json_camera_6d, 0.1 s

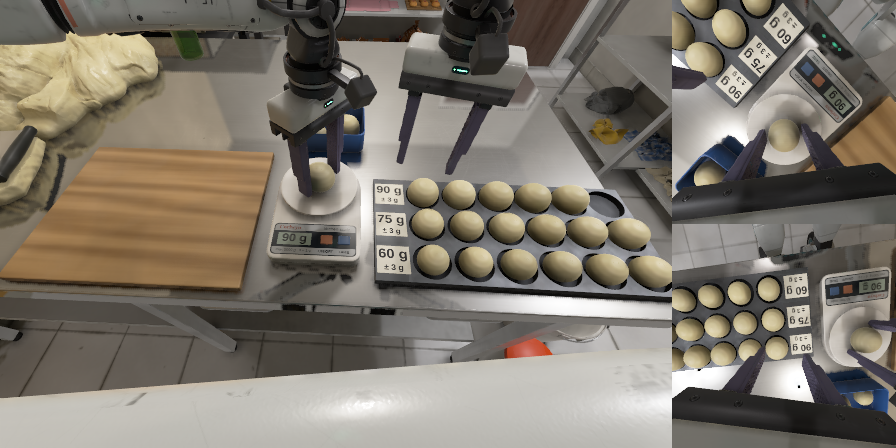R 146 -105 443, 0 56 83, -95 -26 18, 67. L -29 -85 489, 0 56 83, -65 63 -43, 64. Base. Head -4 56. Camera 419, 0 -56 -83
{"right": {"position": [0.146, -0.105, 0.443], "rotation": [-0.318, 0.786, -0.531, -0.948, -0.264, 0.177], "gripper": 0.067}, "left": {"position": [-0.029, -0.085, 0.489], "rotation": [0.758, 0.542, -0.363, -0.652, 0.626, -0.427], "gripper": 0.064}, "base": [0.000, 0.000, 0.000], "head": [-0.069, 0.977]}

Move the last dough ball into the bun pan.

{"right": {"position": [0.129, -0.107, 0.442], "rotation": [-0.318, 0.786, -0.531, -0.948, -0.264, 0.177], "gripper": 0.067}, "left": {"position": [-0.031, -0.097, 0.472], "rotation": [0.758, 0.542, -0.362, -0.652, 0.627, -0.426], "gripper": 0.064}, "base": [0.000, 0.000, 0.000], "head": [-0.069, 0.976]}
